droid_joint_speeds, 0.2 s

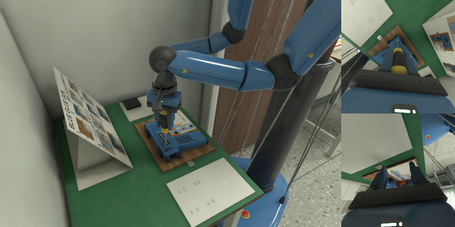R joints 28 -6 82 28 -87 -112, 366 -247 827, 9 49 -87, -98 18 0, 60. L joints -25 14 88 0 -102 -108, 483 32 962, 0 0 -100, 73 -68 0, 30. Torso joints 832. Base. Camera 660 542 1432, -28 -73 -62, -93 37 -1

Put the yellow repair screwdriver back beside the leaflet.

[0.00, -0.01, 0.01, 0.00, 0.00, 0.00, 0.36, 0.00, 0.00, 0.08, 0.00, -0.07, 0.25, 1.00, 0.000, 0.000, 0.000, 0.00]
